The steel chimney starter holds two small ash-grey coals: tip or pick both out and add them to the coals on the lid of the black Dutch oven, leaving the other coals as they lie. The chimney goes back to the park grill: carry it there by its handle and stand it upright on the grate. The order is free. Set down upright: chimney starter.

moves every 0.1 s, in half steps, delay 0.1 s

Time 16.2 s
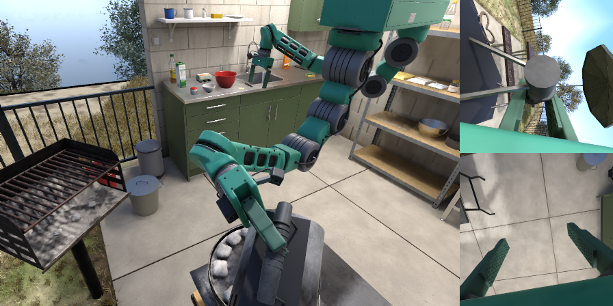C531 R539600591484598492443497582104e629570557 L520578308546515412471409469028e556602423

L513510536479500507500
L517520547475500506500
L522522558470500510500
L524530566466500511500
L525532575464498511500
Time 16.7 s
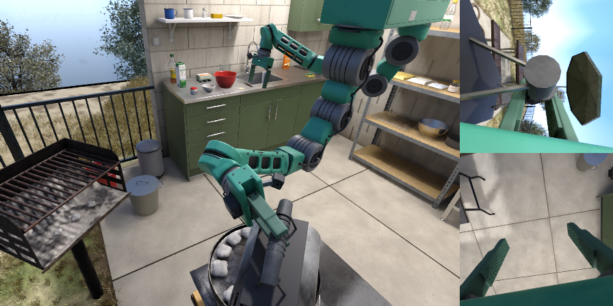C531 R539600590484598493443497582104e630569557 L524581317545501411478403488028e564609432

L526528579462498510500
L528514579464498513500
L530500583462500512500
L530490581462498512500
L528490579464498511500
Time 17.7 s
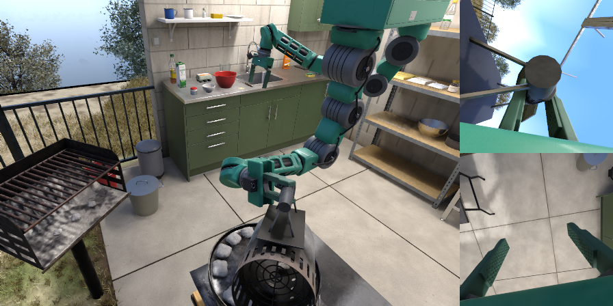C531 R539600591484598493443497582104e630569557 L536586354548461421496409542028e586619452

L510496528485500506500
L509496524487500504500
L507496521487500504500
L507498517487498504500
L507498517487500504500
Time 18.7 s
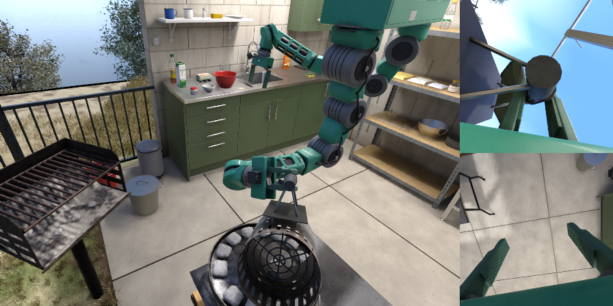C531 R539600591484598492443497582104e630569557 L540586366551451430502419558028e591620455

L507498519487498504500
L507498517487500504500
L507498517488500502500
L506498515490500502500
hold
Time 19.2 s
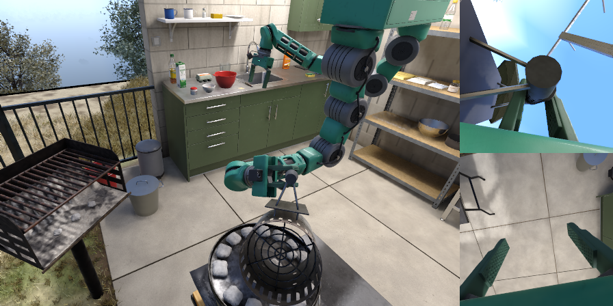C531 R539600591484598492443497582104e630569557 L542587371553447433504423564028e593620456

hold
L500496498492500501500
hold
L500496500
L498492498495500503500
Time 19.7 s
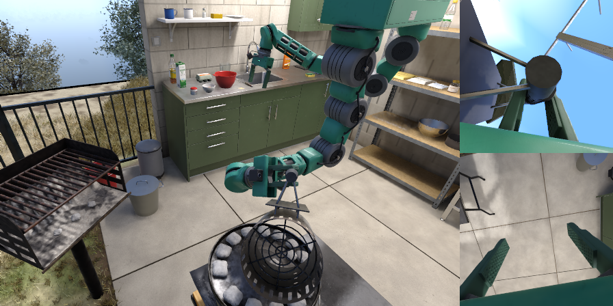C531 R539600591484598492443497582104e630569557 L542588372553446435504425566028e593620456

L496478489
L489462480496502501500
L472452488503508496500
L455452505511518494500
L437452527522526489500
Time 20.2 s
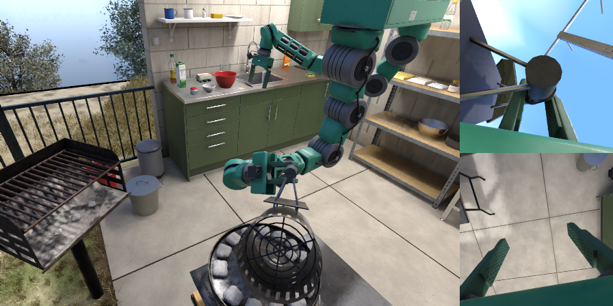C531 R539600590484598492443497582104e630569557 L540582369552447433505424564028e591620455

L427452540524532486500
L418454544527534482500
L418460544525534480500
L416462546524534475500
L414468548524536475500
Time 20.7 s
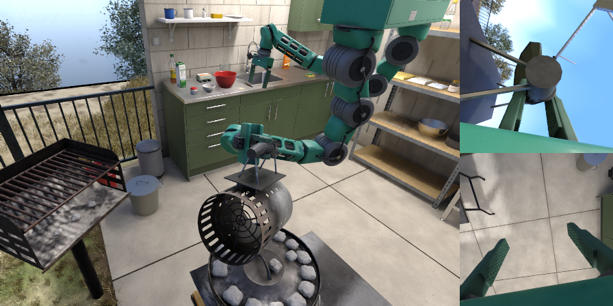C531 R539600591484598493443497582104e630569557 L522572378525463410508409540028e595618456

L414472548522536473500
L414476550522536473500
L416482548519536470500
L416488548519536468500
L416492548517534466500
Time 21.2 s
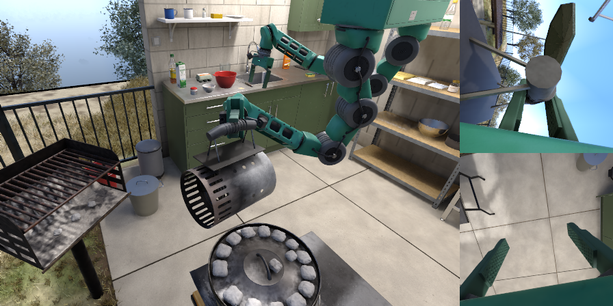C531 R539600591484598493443497582104e630569557 L500567390489484402493402516028e593616455

L413496552515536466500
L413502552513536466500
L413506552512536463500
L415510552510534461500
L415514552508536461500
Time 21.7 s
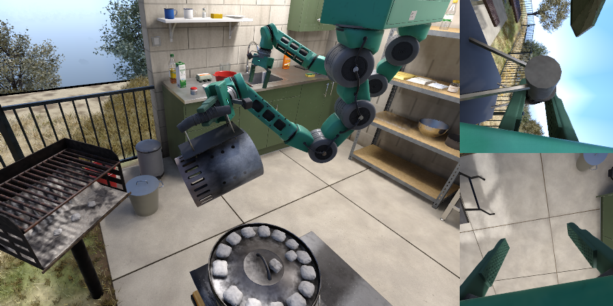C531 R539600590484598493443497582104e630569557 L479567403459507409467406507028e585614455

L417522554506536458500
L419524554504536460500
L419528554502534460500
L419532554500534460500
L417538554496536457500
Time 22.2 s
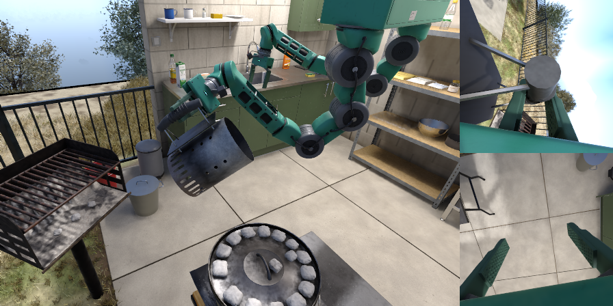C531 R539600590484598493443497582104e630569557 L459573416440530426441421516028e572610456

L419540554494536457500
L421546555492534456500
L421550555490534458500
L423554553486534457500
L423556553484534459500
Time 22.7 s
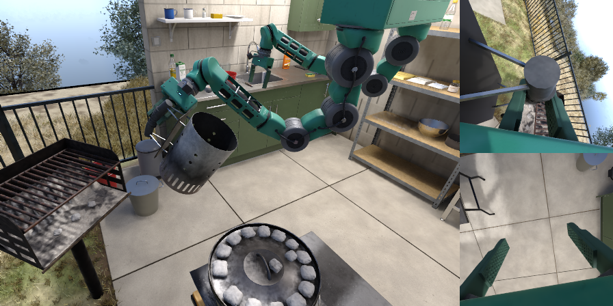C531 R539600590484598493443497582104e630569557 L438584430434549443426446539028e559604458

L423560553482534459500
L425564553480534461500
L430564548479532464500
L437560545478530468500
L446554538478526472500
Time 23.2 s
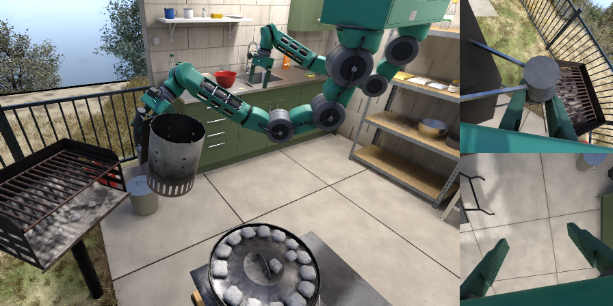C531 R539600590484598493443497582104e630569557 L419600443437562454429477566028e545597461

L452548533480522475500
L460540526483518481500
L469530520484514485500
L482518509487508490500
L493504503
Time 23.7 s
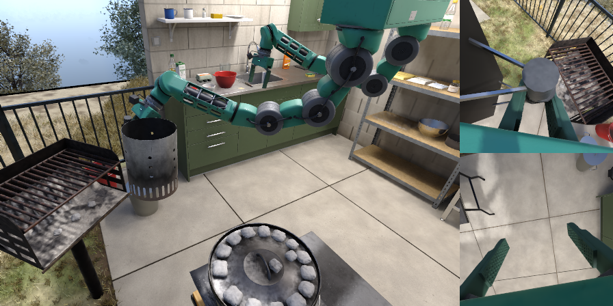C531 R539600590484598493443497582104e630569557 L407612451440567457440497580028e536592463

hold
hold
L500496498495500495500
L500496498495500493500
B499503498
B497508494
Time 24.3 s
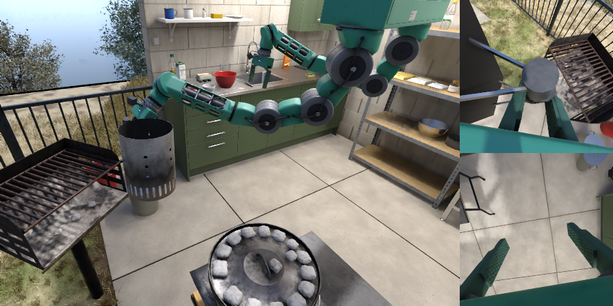C531 R539600590484598492443497582104e630569557 L406613452441568457441499581028e535590464

B495515490
B492521486
B490527482
B489532478
L500494498495500495500 B488537474
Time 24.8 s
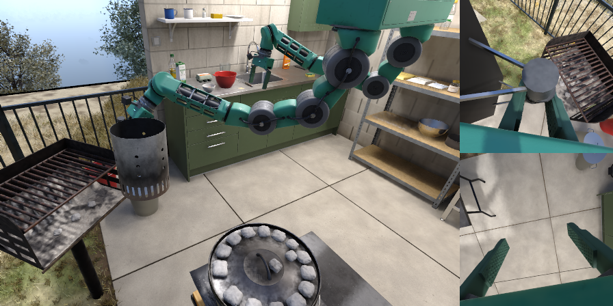C531 R539600586484598493446497584104e628569549 L401613453439568460444500583028e530590460

B486543471
B484548468
B482552465
B481557461
B480560459
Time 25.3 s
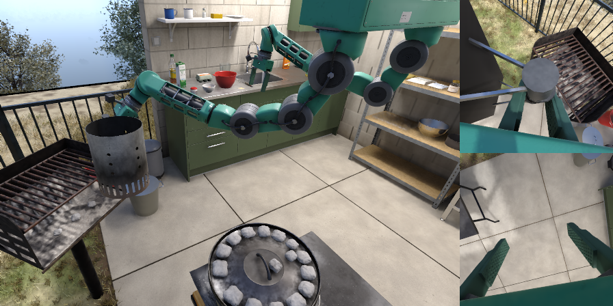C531 R537600576483598495456497590104e622569529 L385613458436569466454500589028e514590451

B479564456
L498494498 B479566455
B478569453
B477572452
B477572451
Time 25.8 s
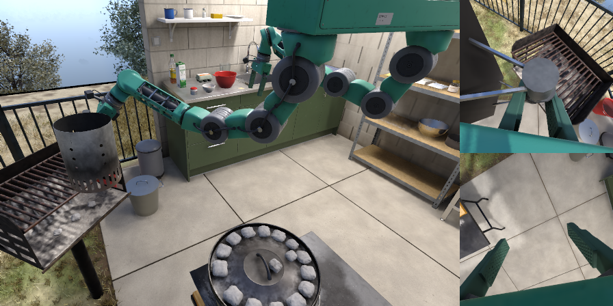C531 R533600560483598498471497596104e608569501 L364613468431569477468500595028e490590441

B477573451
B477573450
B477573450
B477572451
B477570453
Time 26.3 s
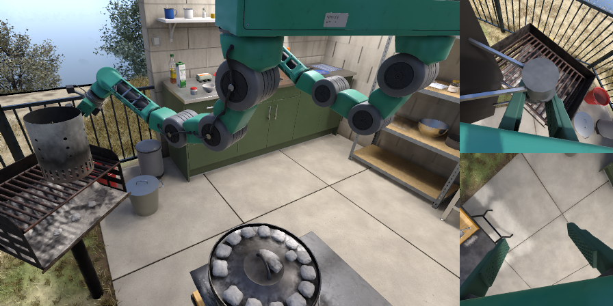C531 R524600544482598501488497599104e588569472 L342613484428569490486500599028e461590434

B478569453
B478567454
B480563457
B480560459
B481557462
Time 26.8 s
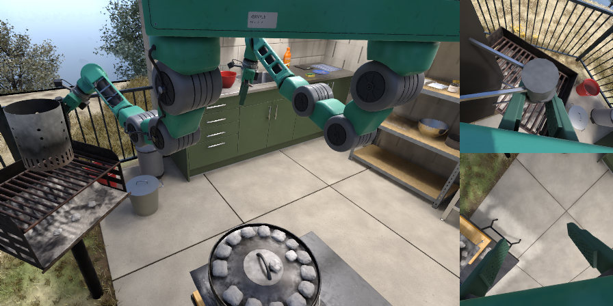C531 R514600530483598504505497600104e566569449 L324613501427569502502500600029e433590433

B482552464
B484547468
B486542471
B488537475
B489532478
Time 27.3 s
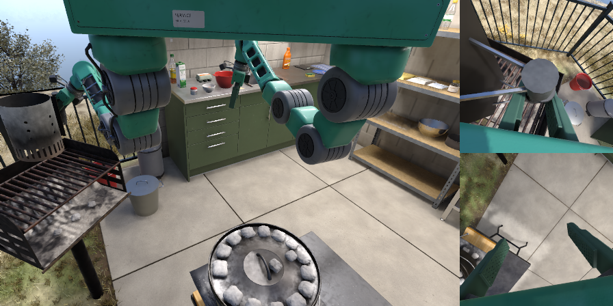C531 R505600521483598506517497598104e546569434 L313613516428569511515500599029e413590435

B491526482
B493520486
B495514491
B497508495
hold
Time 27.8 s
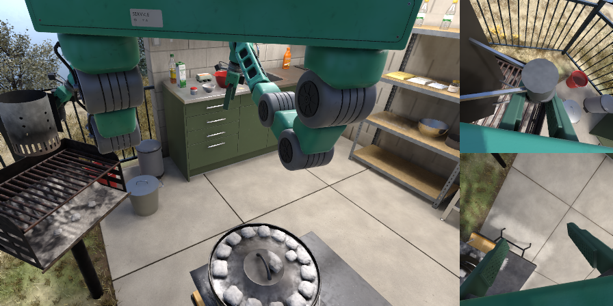C531 R501600518484598507523497597104e536569428 L308613524429569515521500598029e403590437

hold
hold
hold
L504518501496506499500
L508544501496512499500
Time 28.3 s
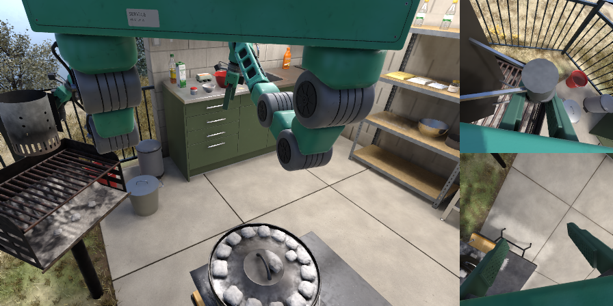C531 R500600518484598507523497597104e535569428 L308613524429569515521500598029e403590437

L512572500496518497500
L512580500496520497500
L512590500499524496500
L514598500499524496500
L514596498498522498500
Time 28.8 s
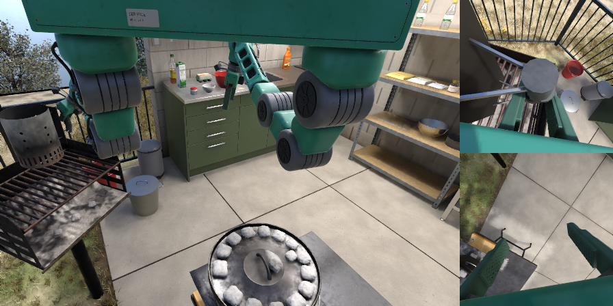C531 R500600518484598507523497597104e535569428 L311630525435571527535497593029e405597430

L510584500498516500500
L506572501498512502500
L502564500
L500550500
L500538500
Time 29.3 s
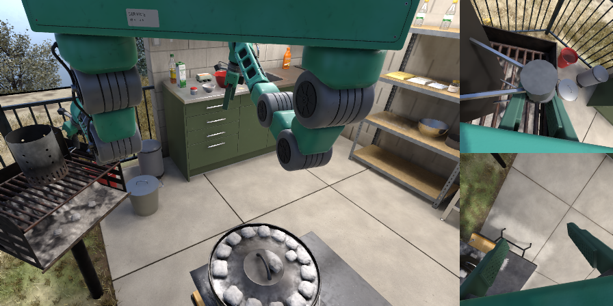C531 R500600517484598507523497597104e535569428 L313652525441572537547493588029e406603425

L500524500
L498516498
L498514498
L500512498
L500508500
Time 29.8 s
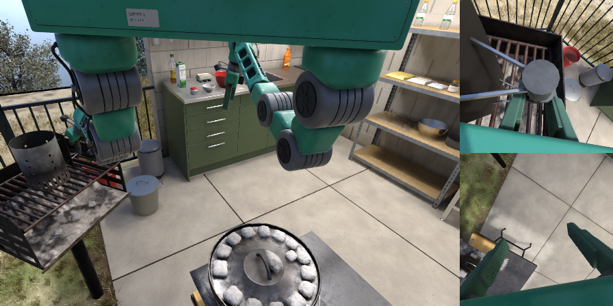C531 R500600518484598507523497597104e535569428 L313659525441572536547495588028e406604426

hold
L500504498
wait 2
L500498498494500501500
hold
L500496500
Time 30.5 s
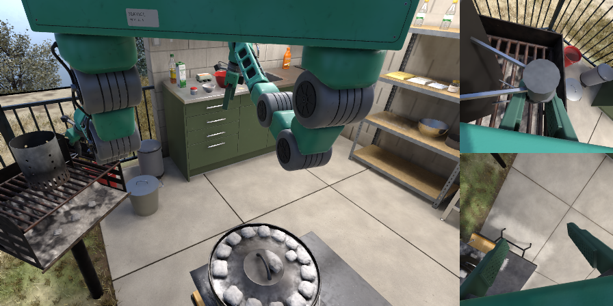C531 R500600518484598507523497597104e535569428 L313660525441572535548496588028e406603427

hold
L500496500494500501500
hold
hold
hold
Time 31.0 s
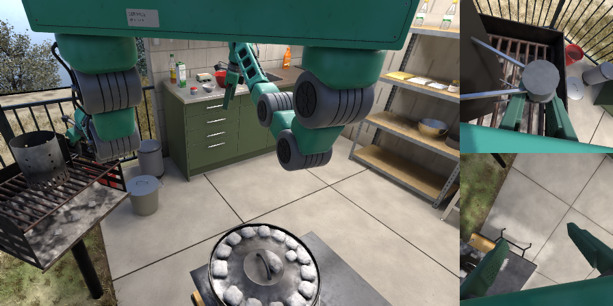C531 R500600517484598507523497597104e535569428 L314660525441573534547497588028e405603427

hold
L498498500502500500532
hold
L498500498500500502500
L500502500
hold
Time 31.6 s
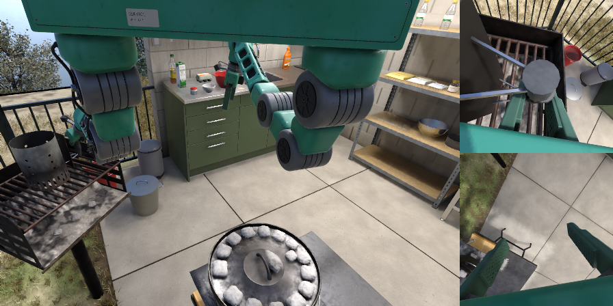C531 R500600518484598507523497597104e535569428 L313659525441573535548496588030e406603427

hold
hold
hold
hold
hold
L505496497504500499500
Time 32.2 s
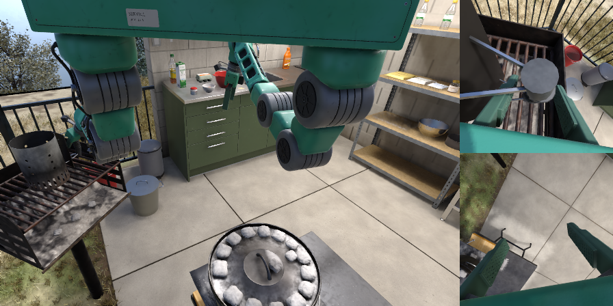C531 R500600518484598507523497597104e535569428 L313660525441573535548497588060e406603427

L514486490508500499500
L525474482
L536464475
L540446474
L545434470
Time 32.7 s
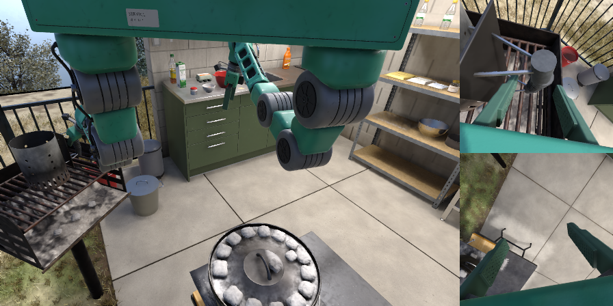C531 R500600518484598507523497597104e535569428 L319654522441571537548493588060e410607421

L547424469
L547416471
L540416474
L536420477
L532430478
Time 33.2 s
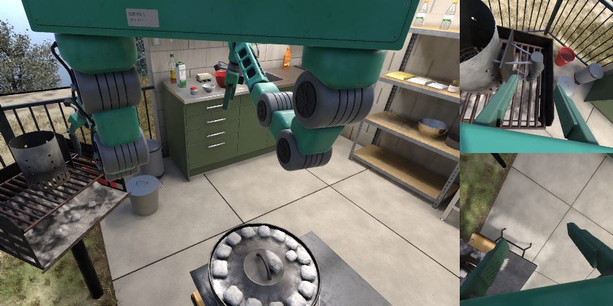C531 R500600518484598507523497597104e535569428 L330634515441571538548493588060e417609413

L527438482
L522448485
L520454489
L513468492
L507484495
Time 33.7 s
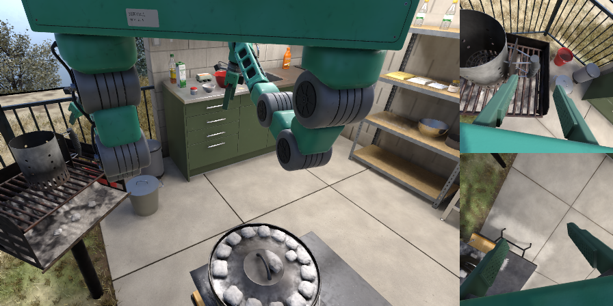C531 R500600518484598507523497597104e535569428 L337620511441571538548493588060e420608411

hold
hold
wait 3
L498500502
hold
hold
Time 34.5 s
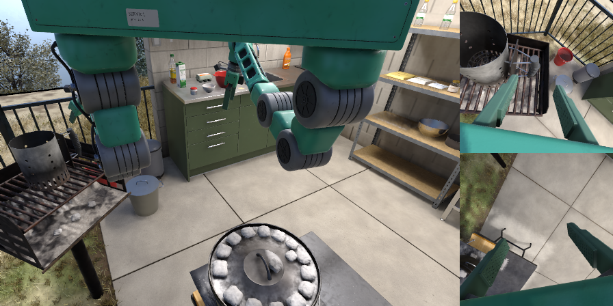C531 R500600518484598507523497597104e535569428 L337619510441572537548494588060e420608411

hold
hold
hold
hold
hold
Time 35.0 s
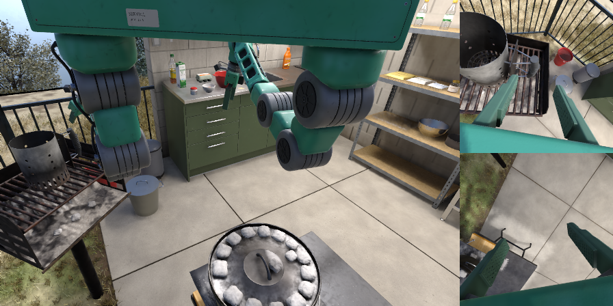C531 R500600518484598507523497597104e535569428 L337619510441572537548494588060e420608411

hold
hold
hold
hold
hold
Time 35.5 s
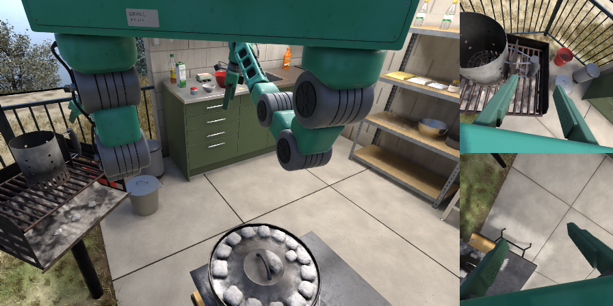C531 R500600518484598507523497597104e535569428 L337619510441572537548494588060e420608411

done
